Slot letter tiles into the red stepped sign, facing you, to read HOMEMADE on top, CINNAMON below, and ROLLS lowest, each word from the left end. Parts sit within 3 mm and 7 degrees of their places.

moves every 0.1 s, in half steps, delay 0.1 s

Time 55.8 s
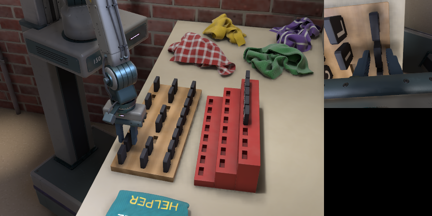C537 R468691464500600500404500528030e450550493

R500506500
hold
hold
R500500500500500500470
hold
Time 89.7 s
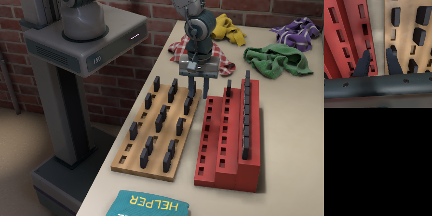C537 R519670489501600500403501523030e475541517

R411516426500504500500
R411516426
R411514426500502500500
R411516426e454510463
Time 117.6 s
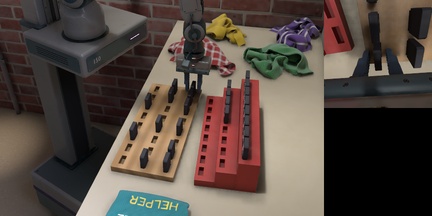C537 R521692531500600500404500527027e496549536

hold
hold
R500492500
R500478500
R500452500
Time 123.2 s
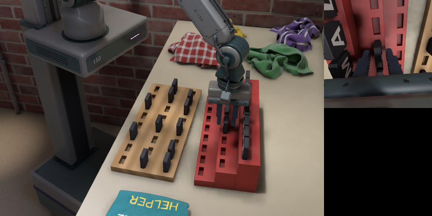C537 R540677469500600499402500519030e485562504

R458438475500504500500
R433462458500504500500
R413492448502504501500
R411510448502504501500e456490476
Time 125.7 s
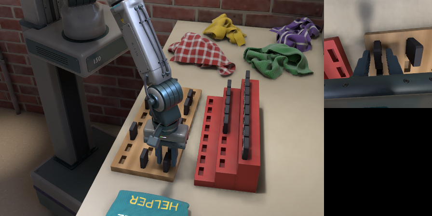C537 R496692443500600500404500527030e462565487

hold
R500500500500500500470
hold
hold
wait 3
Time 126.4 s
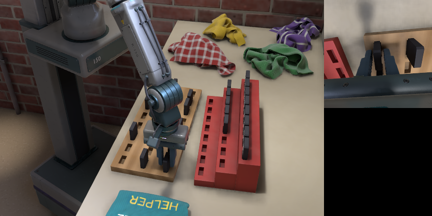C537 R496692443500600500404500527011e462565487

R500496500
R500484500
R502464501
R504434501
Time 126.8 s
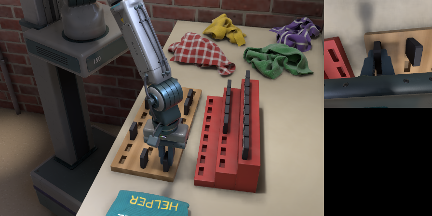C537 R497690443500600500404500527011e462565487

R511410504500498500500
R532402512500496500500
R557412520500494500500e518456542
R585442529500494500500
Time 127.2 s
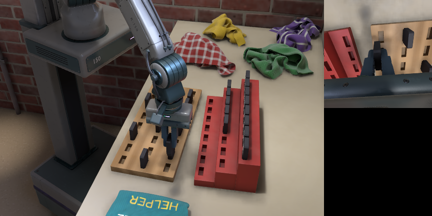C537 R501673445500600500403501526011e459555493

R604472537500494500500
R613494540
R614498538500496500500
R608506538500496500500
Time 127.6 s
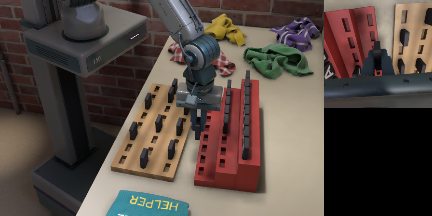C537 R521667452500600500403500523011e469554499

R596514534500496500500
R564526523500496500500
R531530510
R506522502
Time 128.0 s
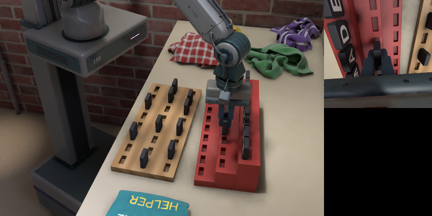C537 R538671458499600500402499519011e480561501

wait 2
R500500500
hold
R500502500
R500506500
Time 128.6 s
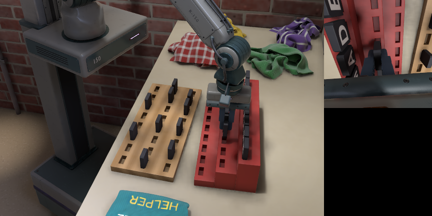C537 R538673458500600500402500519011e481562501

R500510500
R500512500
R500512500
R500510500
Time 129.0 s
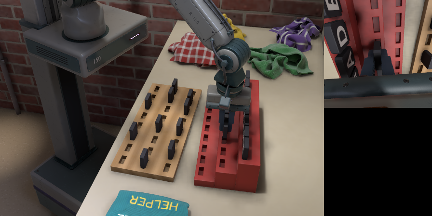C537 R538675458500600500402500519011e482564500

R501510498
R501510498
R500512500
R499512502
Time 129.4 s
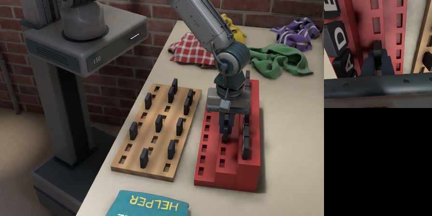C537 R538677457500600500402500519011e482565500

R499512502
R500516500
R500518500
R500510500
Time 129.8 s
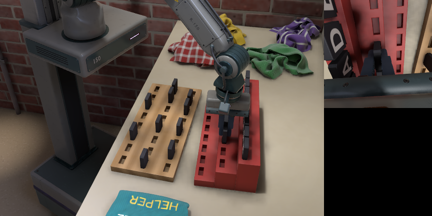C537 R538679458500600500402500519011e483566499

R500506500
hold
hold
R500502500500500500519
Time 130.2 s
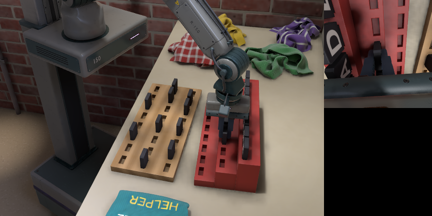C537 R538680458500600500402500519011e483567499

hold
hold
hold
R500500500
hold
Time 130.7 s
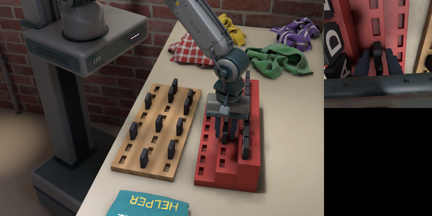C537 R538681458500600500402500519030e483567499

hold
R500488500
R500472500
R497446503
R488432508500502500500
R463440528500504500500
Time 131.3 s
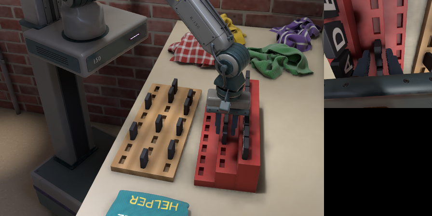C537 R538676458500600500402500519030e482564500

R439466547500506500500
R421496559500506500500
R418518560
R418532560502504501500
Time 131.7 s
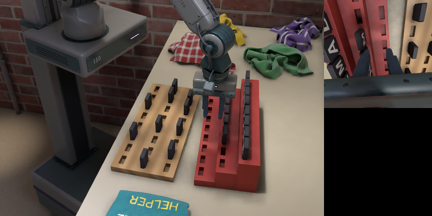C537 R527668466500600499403501523030e475551505

R423538558502504501500
R432542553500504500500
R442544544500504500500
R463542528
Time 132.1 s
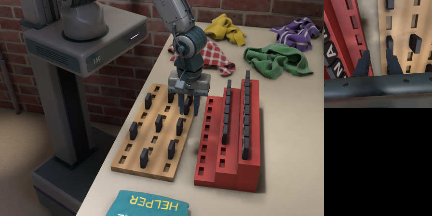C537 R512675477501600500403501525030e470545508

R482534512
R497520503501502503500
hold
R502500501500500500500
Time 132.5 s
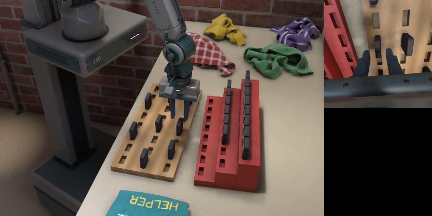C537 R507682481500600500404500527030e472547507

R500500500
hold
R500506500
R500516500
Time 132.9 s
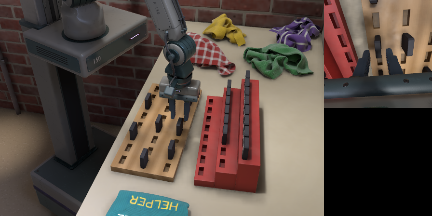C537 R507682481500600500404500527030e472547507

R498528499
R498538499
R500540500
R500536500
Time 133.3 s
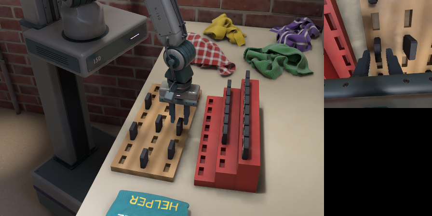C537 R507687481500600500404500527030e474551505

R500522500
hold
R500502500
hold
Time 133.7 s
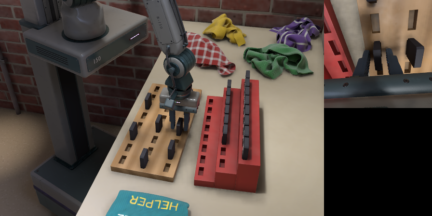C537 R507692481500600500404500527030e476554503

hold
R500498500500500500470
hold
hold
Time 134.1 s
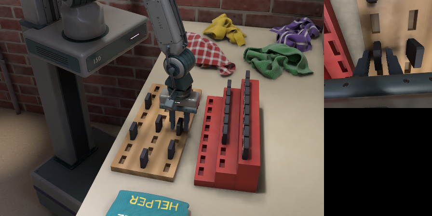C537 R507692481500600500404500527021e476554503

hold
R500498500
R500486500
R500468500e492476516
R501440498
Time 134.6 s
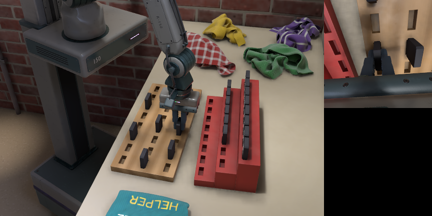C537 R507691481500600500404500527011e476554503

R505420493500498500500
R520408478
R533410459500496500500
R548420444
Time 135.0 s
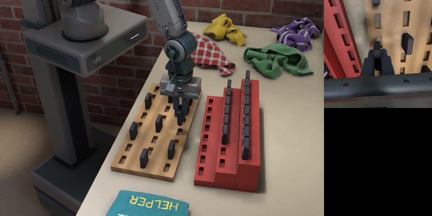C537 R509674478500600500403500526011e469543509

R556432434
R561440427500498500500
R565448422500496500500
R566454421500496500500
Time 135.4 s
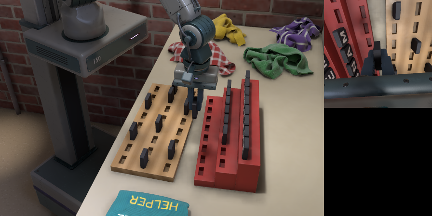C537 R519662467500600500403500524011e468544507

R566466421
R560498429500496500500
R551536441
R531570465498496499500
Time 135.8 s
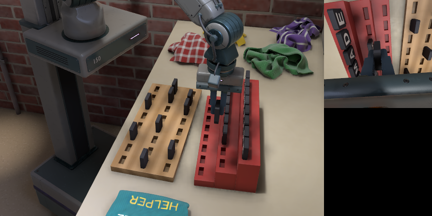C537 R532655451500600500402500522011e474555501

R512584485498496499500
R498572499
R498550499
R500524500
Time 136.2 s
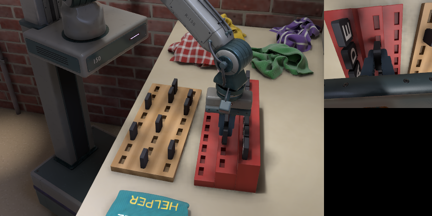C537 R536670447500600500402500519011e479567496

hold
hold
hold
hold
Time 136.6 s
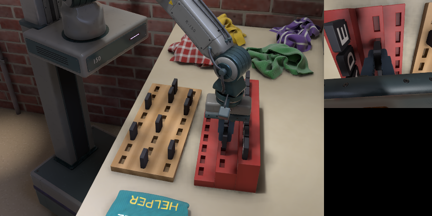C537 R536673447500600500402500520011e479568495

R498502499
R498506499
R498510499
R500510500
R500510500
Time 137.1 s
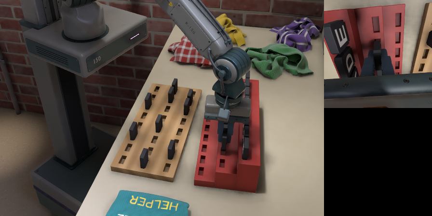C537 R536674446500600500402500520011e479569495

R500510500
R500510500
R500510500
R500512500
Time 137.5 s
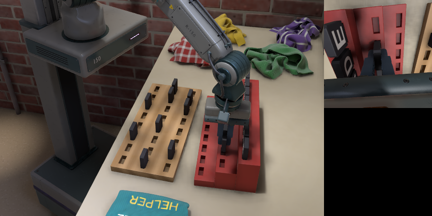C537 R536676446500600500402500520011e480570495

R500512500
R500512500
R500510500
R500510500
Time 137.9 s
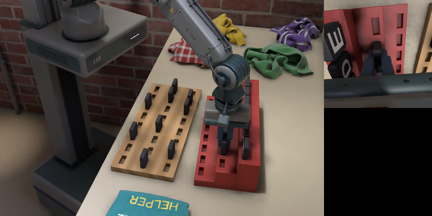C537 R536679446500600500402500520011e480572494

R500510500
R500508500
hold
hold
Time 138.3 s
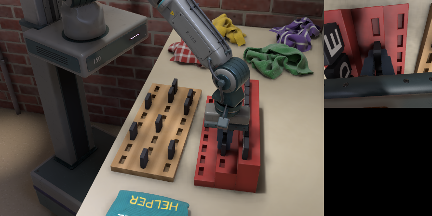C537 R536681446500600500402500519011e481573494

R500502500500500500519
hold
hold
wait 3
R500486500
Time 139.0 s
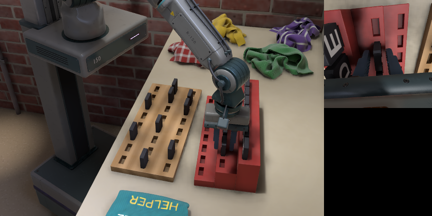C537 R536681446500600500402500519030e481573494

R497470501
R495446502
R485434505e484450519
R460440510500504500500
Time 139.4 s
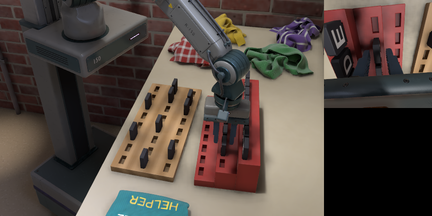C537 R535674447500600500402500519030e479569495

R431460518500506500500
R412494521500506500500
R407520524500506500500
R406536525
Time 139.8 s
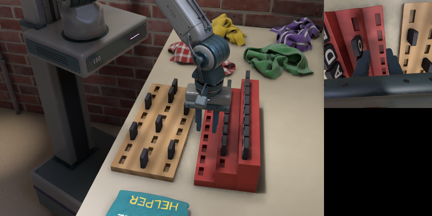C537 R521668450500600499403500523030e472557498

R407538524500504500500
R417542521500504500500
R433546519502504501500
R461544511502504501500
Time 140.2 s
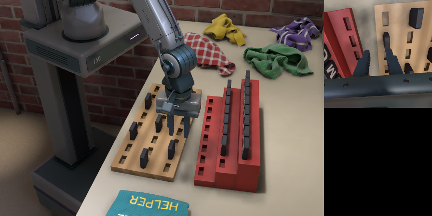C537 R504676455500600499403500526030e464552498

R483534506
R497520501
hold
hold
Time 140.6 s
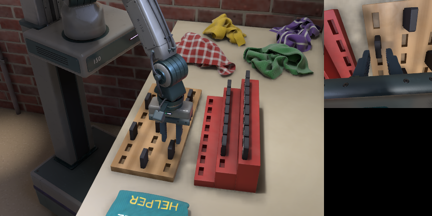C537 R500682456500600500404500527030e463554495

hold
R500510500
R500522500
R498536499
R498540499
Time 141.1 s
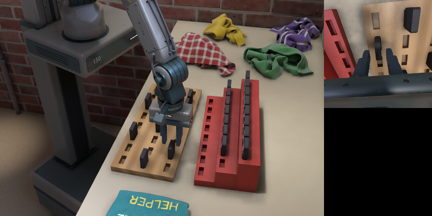C537 R500685456500600500404500527030e464556495

R500538500
R501530503
R502516501
hold
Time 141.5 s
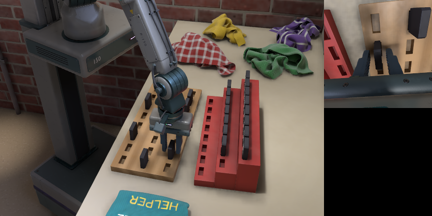C537 R500692456500600500404500527030e466560492

hold
hold
R499500502500500500470
hold
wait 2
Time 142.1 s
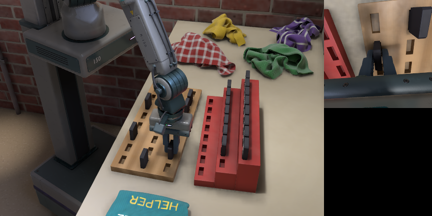C537 R500692456500600500404500527011e466561492

R501490498
R501476498
R503450497
R509426495500498500500
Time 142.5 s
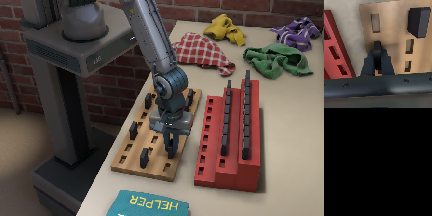C537 R500690456500600500404500527011e466560492

R526408484500496500500
R546406471500496500500e501468526
R565412461500496500500
R576422455
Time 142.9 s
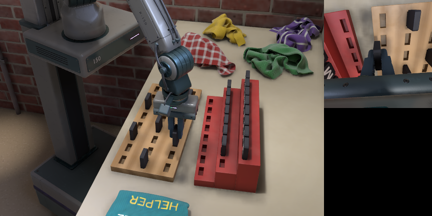C537 R505674453500600500403500525011e463552497

R582430451500498500500
R585438448500498500500
R587460448500496500500
R583492449500494500500
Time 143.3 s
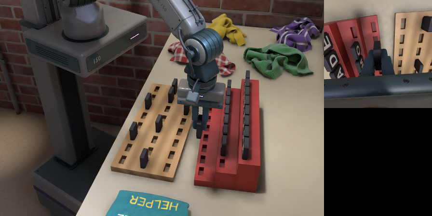C537 R521659443500600500403500524011e469555497

R563534460500494500500
R532574478
R509584495498498499500
R498568499498498499500
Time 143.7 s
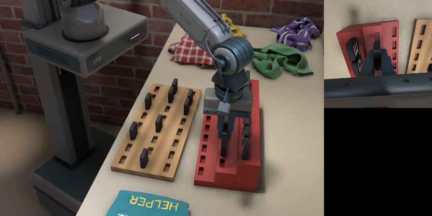C537 R534663435499600501402499520011e477570493

R498538499
R499516502
hold
hold
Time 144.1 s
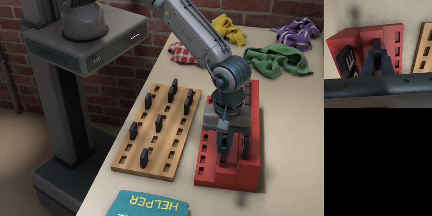C537 R533673435500600500402500519011e478575491

R500500500
hold
R500504500
R500508500
R500512500
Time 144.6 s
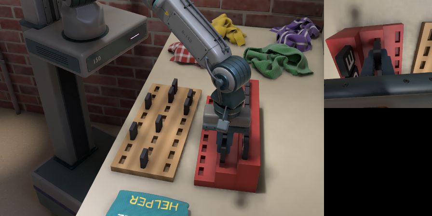C537 R533673435500600500402500519011e478575491

R502512501
R502512501
R500512500
R500512500
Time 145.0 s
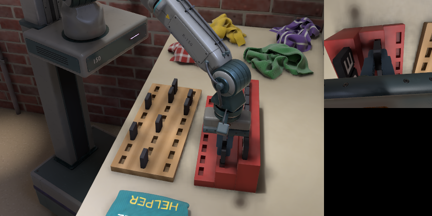C537 R534676435500600500402500519011e479576491

R500510500
R500510500
R500510500
R500512500
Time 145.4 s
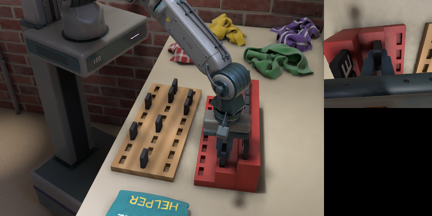C537 R534678435500600500402500519011e479578490

R500514500
R500512500
R500510500
hold
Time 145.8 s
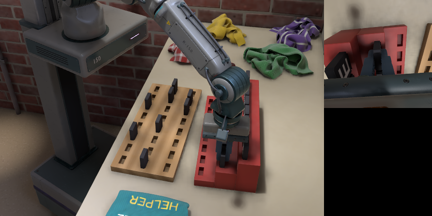C537 R534681435500600500402500519011e480579490

hold
R500502500500500500519
hold
hold
R500500500
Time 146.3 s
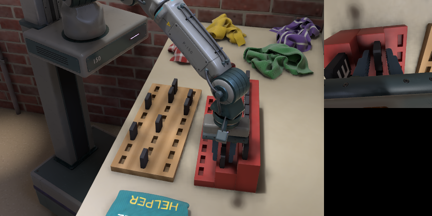C537 R534681435500600500402500519030e480580490

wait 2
R500484500
R500466504
R498438516
R492428536500502500500
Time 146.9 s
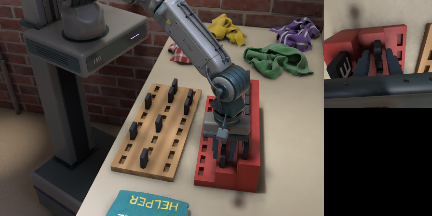C537 R534678436500600500402500519030e479578490

R487444566
R482476596500504500500
R479500612
R478508616
